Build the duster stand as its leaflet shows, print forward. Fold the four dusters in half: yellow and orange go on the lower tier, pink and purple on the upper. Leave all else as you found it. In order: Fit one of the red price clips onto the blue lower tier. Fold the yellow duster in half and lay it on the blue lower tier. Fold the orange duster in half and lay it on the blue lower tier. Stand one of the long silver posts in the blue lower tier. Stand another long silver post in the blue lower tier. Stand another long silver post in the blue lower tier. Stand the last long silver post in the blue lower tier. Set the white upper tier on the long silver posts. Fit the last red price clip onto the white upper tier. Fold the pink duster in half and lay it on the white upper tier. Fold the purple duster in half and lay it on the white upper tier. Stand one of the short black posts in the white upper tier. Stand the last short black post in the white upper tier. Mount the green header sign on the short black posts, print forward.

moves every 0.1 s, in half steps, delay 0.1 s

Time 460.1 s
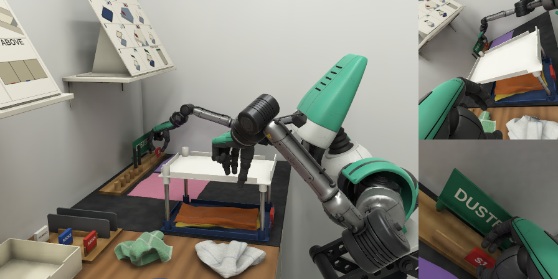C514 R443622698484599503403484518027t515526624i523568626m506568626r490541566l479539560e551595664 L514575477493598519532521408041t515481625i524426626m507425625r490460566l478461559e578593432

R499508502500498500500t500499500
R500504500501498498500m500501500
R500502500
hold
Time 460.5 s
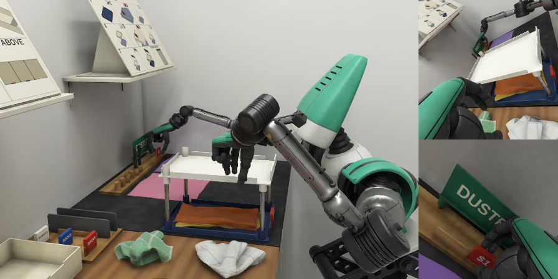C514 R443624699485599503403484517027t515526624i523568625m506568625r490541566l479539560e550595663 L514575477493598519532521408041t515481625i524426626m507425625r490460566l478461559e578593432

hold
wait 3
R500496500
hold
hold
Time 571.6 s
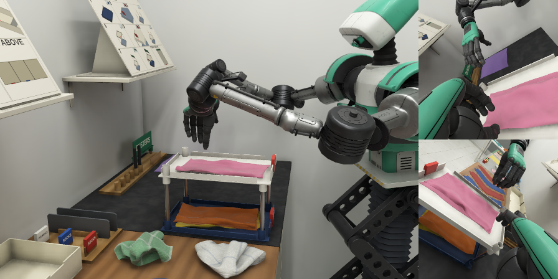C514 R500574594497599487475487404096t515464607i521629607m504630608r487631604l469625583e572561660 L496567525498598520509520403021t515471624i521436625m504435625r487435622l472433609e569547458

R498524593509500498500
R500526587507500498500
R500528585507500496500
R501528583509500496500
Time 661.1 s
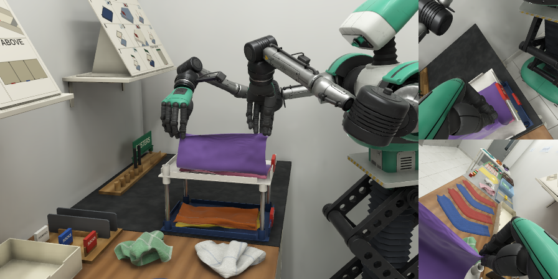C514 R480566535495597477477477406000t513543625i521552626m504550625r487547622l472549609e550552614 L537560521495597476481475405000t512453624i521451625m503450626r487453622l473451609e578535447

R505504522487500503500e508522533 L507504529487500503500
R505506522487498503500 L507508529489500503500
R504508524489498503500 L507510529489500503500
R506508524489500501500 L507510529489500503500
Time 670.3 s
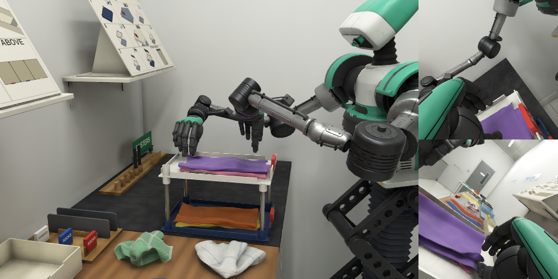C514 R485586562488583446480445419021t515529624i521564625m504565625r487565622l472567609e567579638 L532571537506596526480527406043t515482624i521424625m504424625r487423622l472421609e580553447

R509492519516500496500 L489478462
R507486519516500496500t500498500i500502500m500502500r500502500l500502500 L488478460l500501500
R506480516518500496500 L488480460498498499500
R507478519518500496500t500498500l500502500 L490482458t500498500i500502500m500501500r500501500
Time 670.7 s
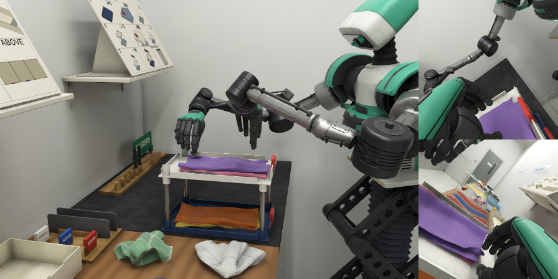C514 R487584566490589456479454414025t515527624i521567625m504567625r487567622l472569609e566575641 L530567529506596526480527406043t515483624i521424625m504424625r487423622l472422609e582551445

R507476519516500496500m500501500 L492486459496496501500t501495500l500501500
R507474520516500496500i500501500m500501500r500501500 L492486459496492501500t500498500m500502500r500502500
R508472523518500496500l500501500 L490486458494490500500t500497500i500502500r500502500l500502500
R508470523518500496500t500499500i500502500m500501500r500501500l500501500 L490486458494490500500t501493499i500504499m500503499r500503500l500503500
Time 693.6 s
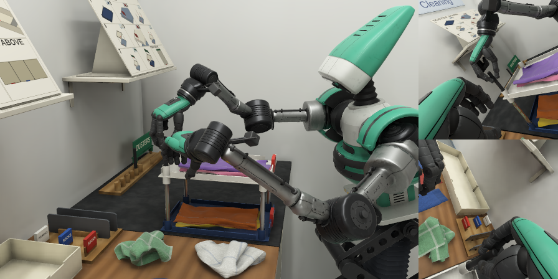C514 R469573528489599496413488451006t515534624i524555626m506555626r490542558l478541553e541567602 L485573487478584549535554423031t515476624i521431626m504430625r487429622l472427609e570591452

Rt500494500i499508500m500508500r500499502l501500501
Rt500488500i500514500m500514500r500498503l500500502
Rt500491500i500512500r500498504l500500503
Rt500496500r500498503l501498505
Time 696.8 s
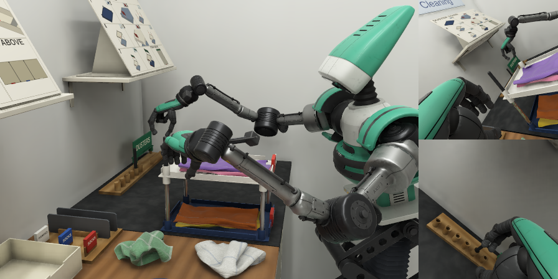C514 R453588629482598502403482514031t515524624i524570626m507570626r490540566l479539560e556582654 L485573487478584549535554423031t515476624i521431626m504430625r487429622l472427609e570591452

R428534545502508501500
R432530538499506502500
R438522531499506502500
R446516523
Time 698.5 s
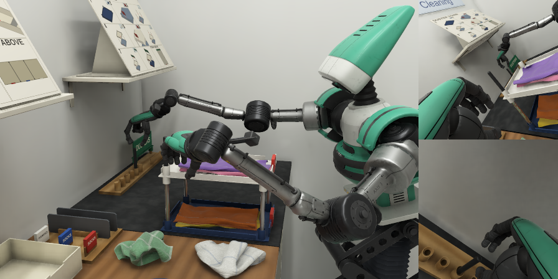C514 R429600642482598504404482521031t515524624i524570626m507570626r490540566l479539560e545573635 L485573487478584549535554423031t515476624i521431626m504430625r487429622l472427609e570591452

R493524502
R496524501
R499526502
R500526500
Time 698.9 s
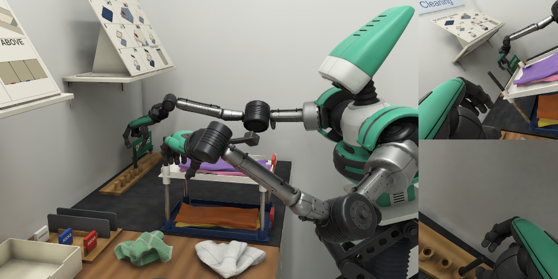C514 R428605642482598504404482521031t515524624i524570626m507570626r490540566l479539560e544573633 L485573487478584549535554423031t515476624i521431626m504430625r487429622l472427609e570591452

R500524500
R500520500
R500516500
R500512500
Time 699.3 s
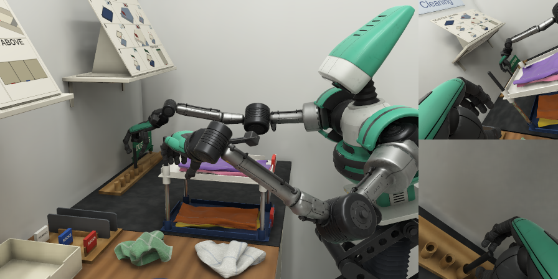C514 R428610642482598504404481521031t515524624i524570626m507570626r490540566l479539560e544575633 L485573487478584549535554423031t515476624i521431626m504430625r487429622l472427609e570591452

hold
hold
hold
Rt500504501i500495500m500495500
Rm500494500
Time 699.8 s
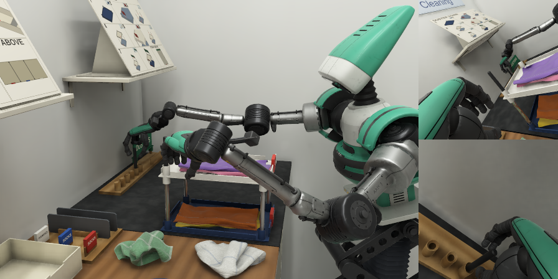C514 R428612642482598504404481521031t515524624i524570626m507570626r490540566l479539560e544576633 L485573487478584549535554423031t515476624i521431626m504430625r487429622l472427609e570591452

Rt500504500i500494500m500494500
Rt500506500i500494500m500494500
Rt500506500i500494500m500494500
Rt500505500i500494500m500494500
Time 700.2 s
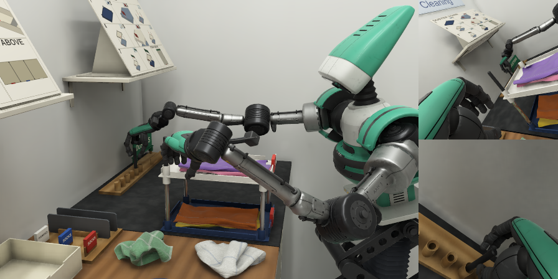C514 R428612642482598504404481521019t515529625i524563626m507563626r490540566l479539560e544576633 L485573487478584549535554423031t515476624i521431626m504430625r487429622l472427609e570591452

Rt500506500i500494500m500494500
Rt500506500i500494500m500494500
Rt500504500i500494500
Rt500504498i499498499m499497498
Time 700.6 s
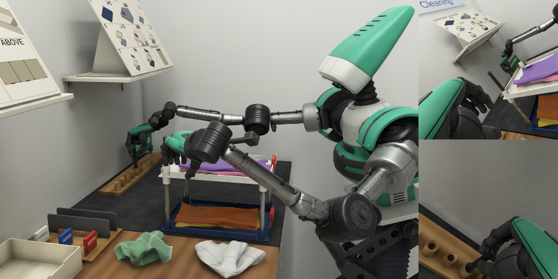C514 R428612642482598504404481521007t515535625i524556626m507556626r490540566l479539560e544576633 L485573487478584549535554423031t515476624i521431626m504430625r487429622l472427609e570591452

Rt500508497i499498498m499495497r500501498l500500498
Rm499496497r500500497
Rt500507498m500497498l500500497
Rr500500497
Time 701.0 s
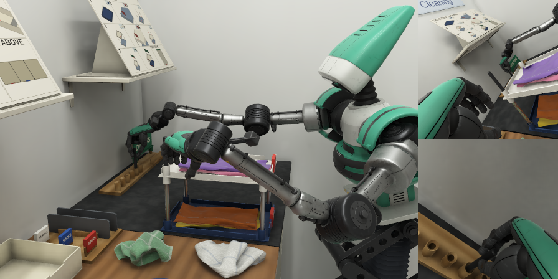C514 R428612642482598504404481521004t515535625i524554625m506555626r490540564l479539558e544576633 L485573487478584549535554423031t515476624i521431626m504430625r487429622l472427609e570591452

Rt500506499l500500498
Rr500501498l500501498
hold
R500496500
R500488500
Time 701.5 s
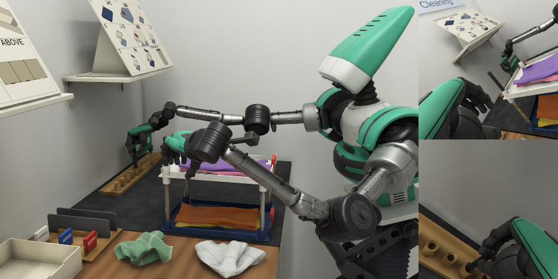C514 R428612642482598504404481521005t515536625i524555625m506556626r490541561l478540555e544576633 L485573487478584549535554423031t515476624i521431626m504430625r487429622l472427609e570591452

R502478501r499501499
R502466501
R504458501
R511456497
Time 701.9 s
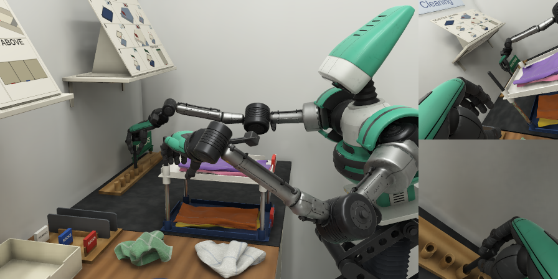C514 R428608642482598504404481521005t515536625i524555625m506556626r490542560l478540555e544574633 L485573487478584549535554423031t515476624i521431626m504430625r487429622l472427609e570591452

R526464495
R551478489e534538567
R568486485t499506498m500496499
R576484479500494500500t499507497m500495498r500500499l501500499
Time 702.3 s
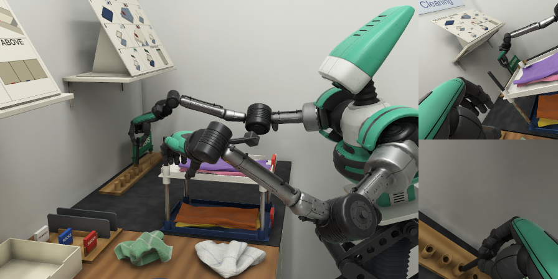C514 R433600641481598505404481522005t515536625i524555625m506556626r490542560l478540555e547577640 L485573486478584549535554423031t515476624i521431626m504430625r487429622l472427609e570591452

R573474474498488499500t500508497r500500498
R566464464499484498500l500501498
R559458456499482498500r500501498
R555452448501482498500
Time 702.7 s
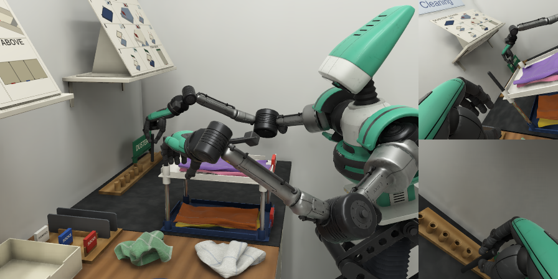C514 R447595636481598503403480515004t515536624i524555625m507556626r490542559l479541553e556584653 L485573487478584549535554423031t515476624i521431626m504430625r487429622l472427609e570591452

R552448445501482498500
R548448444499482498500
R546448444499482498500
R542446443498480499500
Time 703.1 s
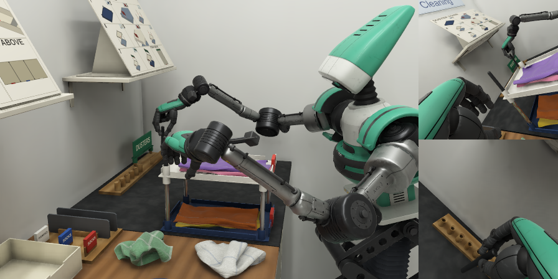C514 R458585625481598501402481503004t515536624i524555625m507556626r490542558l478541552e558583656 L485573487478584549535554423031t515476624i521431626m504430625r487429622l472427609e570591452

R540446442500480500500
R538446442501480498500e491478495
R537444439501480498500t499505498i500499500m499496498
R535446439500480500500r500500501
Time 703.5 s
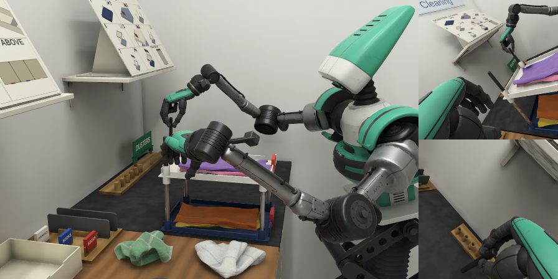C514 R466574613481598499402481490004t515536624i524555625m507556626r490542557l478541552e557580655 L485573487478584549535554423031t515476624i521431626m504430625r487429622l472427609e570591452

R533448436498480499500l501499501
R530456434498480499500r500499501
R529464431500480500500
R528476427500478500500
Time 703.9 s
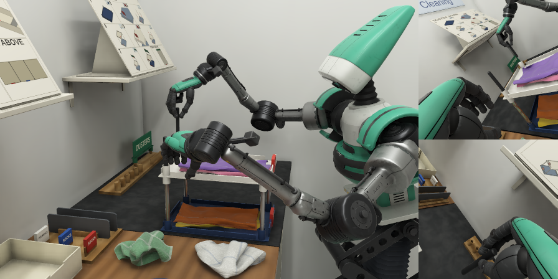C514 R473564600481598495405481476005t515536624i524555625m506556625r490542559l479541553e553576651 L485573487478584549535554423031t515476624i521431626m504430625r487429622l472427609e570591452

R529484423501478498500t500506499
R524490426501480498500
R518494432500484500500
R511498445500486500500
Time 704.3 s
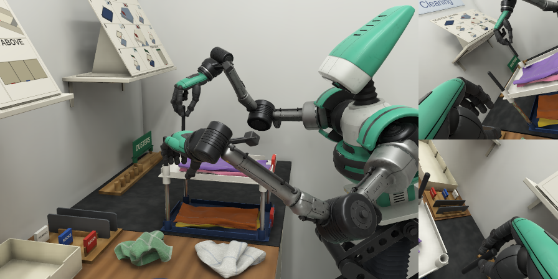C514 R479560584483598493409482462004t515536624i524555625m506556625r490541559l479540553e549574645 L485573487478584549535554423031t515476624i521431626m504430625r487429622l472427609e570591452

R503502459498490499500t499507498
R499508473498494499500i499498500
R496514482i499498499m500495498
R498512491r500501499
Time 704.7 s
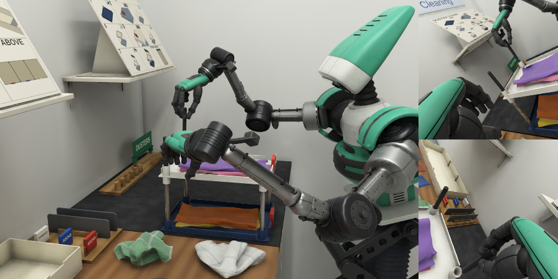C514 R480560575484598492413482455004t515536624i524555625m506556625r490541559l479540553e547574640 L485573487478584549535554423031t515476624i521431626m504430625r487429622l472427609e570591452

hold
hold
hold
hold
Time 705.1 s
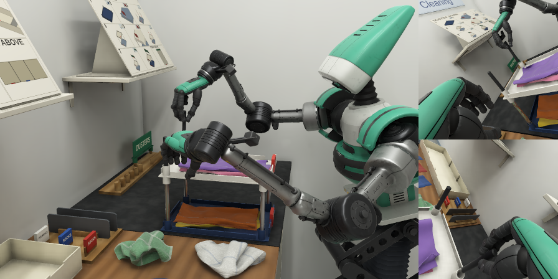C514 R480562574484598491413481455004t515536624i523555625m506556626r490542558l479540553e547575640 L485573487478584549535554423031t515476624i521431626m504430625r487429622l472427609e570591452

R500500500
R500500500502500499500
R502502501
R502502501502500499500
R500506500503500497500
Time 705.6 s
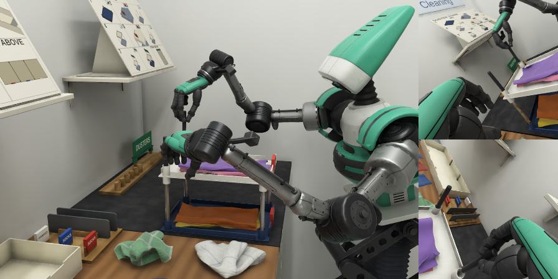C514 R480563574484598492413483455004t515536624i523555625m506556626r490542558l479540553e546575640 L485573487478584549535554423031t515476624i521431626m504430625r487429622l472427609e570591452

R500506500
R500510500501500496500
R500514500
R500516500
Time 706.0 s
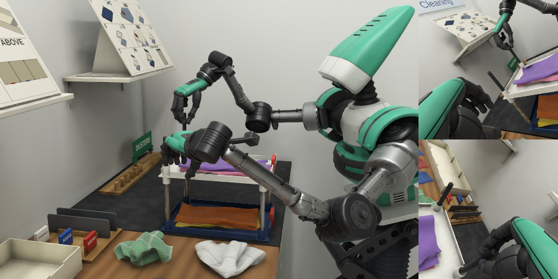C514 R480564574487599494412485455004t515536624i523555625m506556626r490542558l479540553e546575639 L485573487478584549535554423031t515476624i521431626m504430625r487429622l472427609e570591452

R502514501
R502514501
R500514500
R500512500
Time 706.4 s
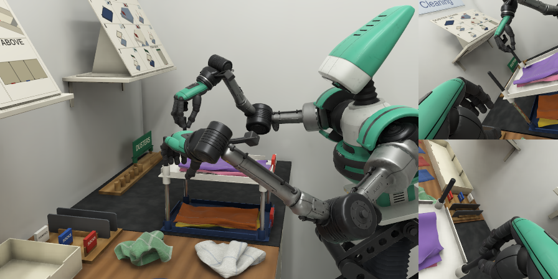C514 R480568574487599494412485455004t515536624i523555625m506556626r490542558l479540553e547577640 L485573487478584549535554423031t515476624i521431626m504430625r487429622l472427609e570591452

R500508500
R502506501
R502506501
hold
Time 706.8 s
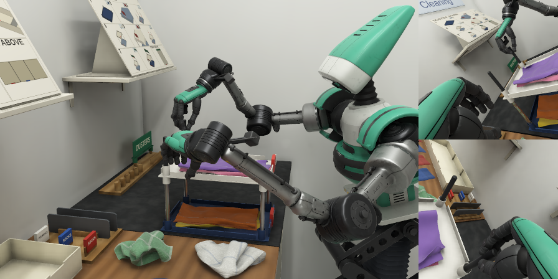C514 R480570574487599494412485455004t515536624i523555625m506556626r490542558l479540553e547578640 L485573487478584549535554423031t515476624i521431626m504430625r487429622l472427609e570591452

R500502500
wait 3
R500502500
R500504500
R502508501
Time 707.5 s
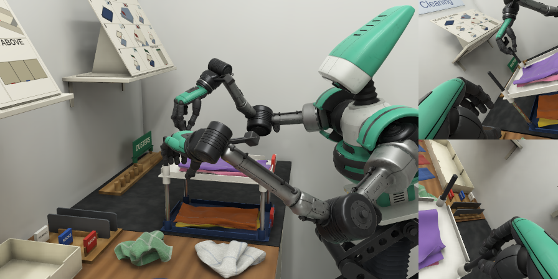C514 R480570574487599494412485455004t515536624i523555625m506556626r490542558l479540553e548579641 L485573487478584549535554423031t515476624i521431626m504430625r487429622l472427609e570591452

R502508501
R500510500
R500508500
R500510500t500508498i500499500l500501499
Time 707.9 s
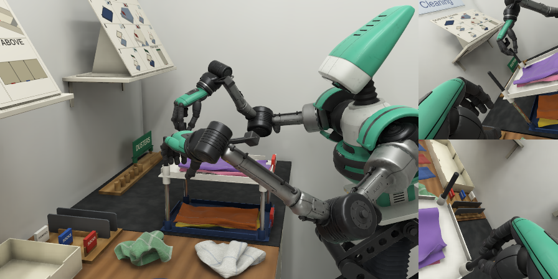C514 R480572574487599494412485455004t515536624i523555625m506556626r490542558l479540553e548580641 L485573487478584549535554423031t515476624i521431626m504430625r487429622l472427609e570591452

R500512500
Ri500498500
Rt499506498r500500499
hold
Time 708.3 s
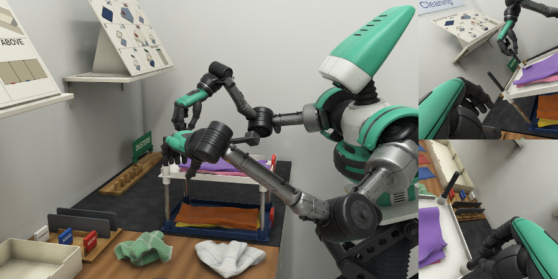C514 R480572574486599493412485455003t515538624i524555626m506556626r490542558l478541552e548580641 L485573487478584549535554423031t515476624i521431626m504430625r487429622l472427609e570591452

hold
R499504502t500503499i499499499m500497499
R499500502t501500500i500501500m500500501
Rt500499500m500501500
Rt500499500i500502500m500502500
Rt500498500i500502500m500502499
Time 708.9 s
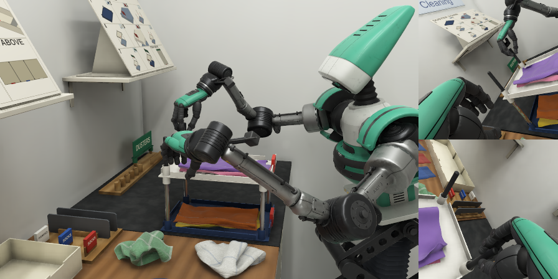C514 R480572574487599494412485455006t515536624i524556626m506557626r490542557l478541552e548580641 L485573487478584549535554423031t515476624i521431626m504430625r487429622l472427609e570591452

Rt500497500i500503500m500503500
Rt500492500i500510500m500509500r500498503l500499502
Rt500489500i500512500m500511500r500497504
R500492500r500499506l501498503
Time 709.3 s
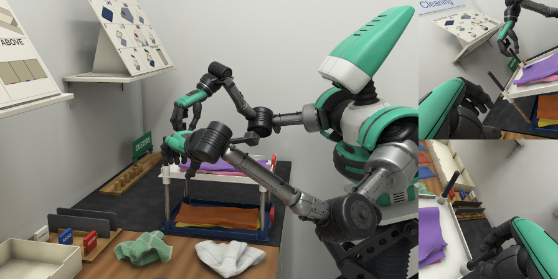C514 R480573574487599494412485455018t515531624i524563626m506564626r490541559l478541553e548580641 L485573487478584549535554423031t515476624i521431626m504430625r487429622l472427609e570591452

R500480500r500500504l501498503
R501466498r500501503l501498503
R502454499r500500502l500500502
R501454504500504500500r500500502l500500502e493468496
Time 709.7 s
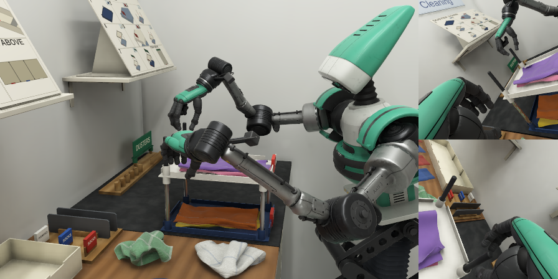C514 R480568574487599494412485455031t515524624i524570626m506570626r490540564l479538557e547578640 L485573487478584549535554423031t515476624i521431626m504430625r487429622l472427609e570591452

R500462515499512504500
R498474537499522504500
R498480562497530505500l500501501
R498488578497536505500
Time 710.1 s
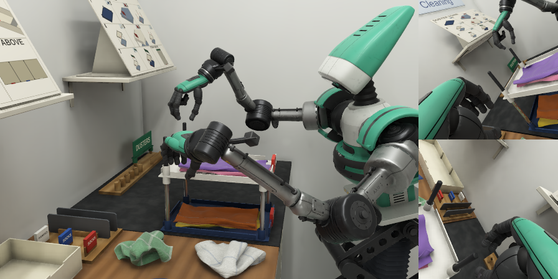C514 R480561579484599495408484464032t515524624i524570626m506570626r490540566l479538559e547573641 L485573486478584549535554423031t515476624i521431626m504430625r487429622l472427609e570591452

R499498581499538504500
R498506576499536502500
R496514576499536502500
R498522578499536502500
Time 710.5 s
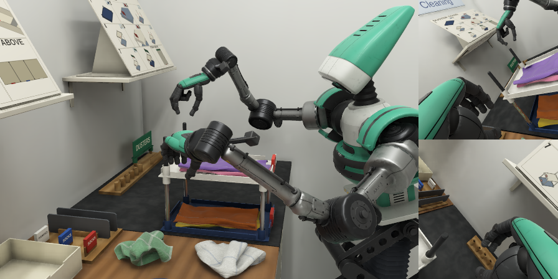C514 R479561595481598498402481490032t515523624i524570626m506570626r490540566l479539559e551574648 L485573487478584549535554423031t515476624i521431626m504430625r487429622l472427609e570591452

R499528582502536501500
R500536579502536501500
R497538572500532500500
R498538562500526500500e529510531
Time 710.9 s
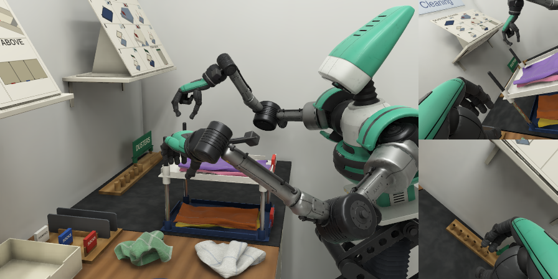C514 R478567612480598503403480515032t515523624i524570626m506570626r490540566l479539559e556577656 L485573487478584549535554423031t515476624i521431626m504430625r487429622l472427609e570591452

R498534553500522500500
R501528542502518501500
R500522531502514501500
R501514521500508500500
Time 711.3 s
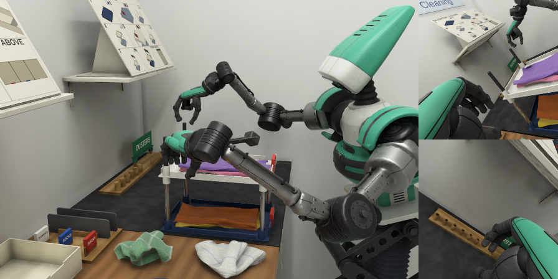C514 R478574622481598506406480529032t515523624i524570626m506570626r490540566l479539559e561579661 L485573487478584549535554423031t515476624i521431626m504430625r487429622l472427609e570591452

R499508510
hold
hold
hold
B500499504
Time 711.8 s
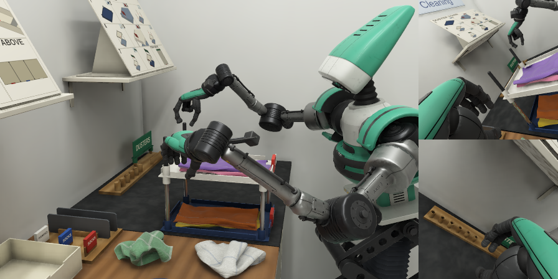C514 R478576624481598507407480531032t515523624i524570626m506570626r490540566l479539559e563580662 L485573487478584549535554423031t515476624i521431626m504430625r487429622l472427609e570591452

B502494517
B504487536
B506480552
B507477559
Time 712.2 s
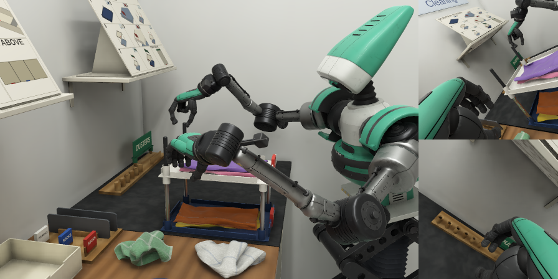C514 R472575617480598505405479525032t515523624i524570626m506570626r490540566l479539559e557580661 L489573480475584548540554426031t515476624i521431626m504430625r487429622l472427609e574591452

B507478557
B506483548
B503489531
hold
